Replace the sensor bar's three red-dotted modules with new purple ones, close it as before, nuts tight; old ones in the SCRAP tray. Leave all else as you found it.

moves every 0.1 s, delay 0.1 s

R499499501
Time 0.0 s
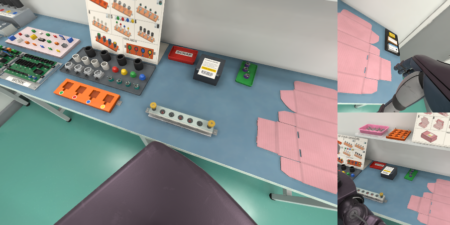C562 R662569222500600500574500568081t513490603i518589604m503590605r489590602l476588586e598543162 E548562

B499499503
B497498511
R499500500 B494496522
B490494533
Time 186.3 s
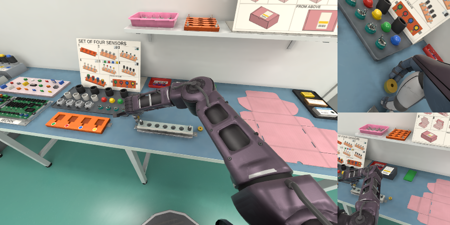C547 R460630359500600500479500598038t512514604i520564606m505564605r492534555l482533550e523558315 E488546

hold
R500500499t500501500
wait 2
Rt500505500i500495500m500495500
hold
Ri500494500m500495500
Rt500504500i500494500m500495500
Ri500494500m500495500
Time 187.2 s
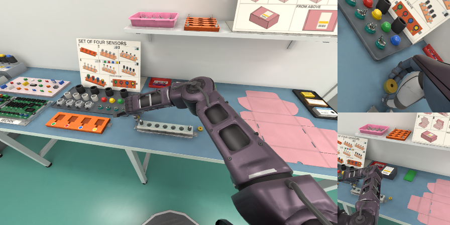C547 R460630359500600500479500598029t512519604i520562606m505559605r492534555l482533550e523558315 E488546

Rt500503500i500493499m500495500
Rt500504500i500492499m500495500
Ri500493499m500495499
Rt500501500i500499500m500499500
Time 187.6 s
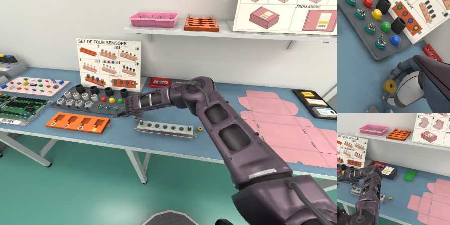C547 R460630359500600500479500598021t513522604i520555605m505554606r492534555l482533550e523558315 E488546

Rt501505499i499498499m500498499r500500499
Rt501510497i499496498m500496498r500500497l501500498
Rt501512497i499494498m500495498
R500496499
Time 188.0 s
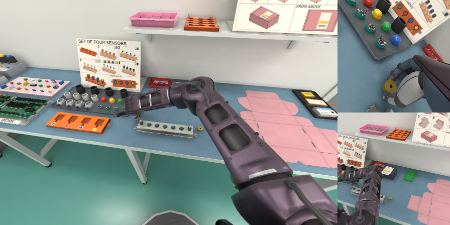C547 R460630359500600500479500598019t512522604i520554605m505553605r492534554l482533549e523558315 E488546

R500489499t501508498i499495499m500496499r500500498l501500498
R500478499500499500500r500500498
R501465497500496500500r500500498l500500498e509473501
R504457492500489500500r500500498l500500498
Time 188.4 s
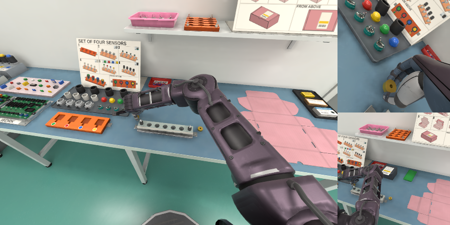C547 R460626359500600500479500598018t512523604i520554605m505553605r492534552l483533547e525555315 E488546

R508454485500478500500
R511461480500470500500t501509498r500500498l500501498
R513472477500465500500t501510498r500501498
R513487477500464500500t501511498i499494499m500495498e537490498
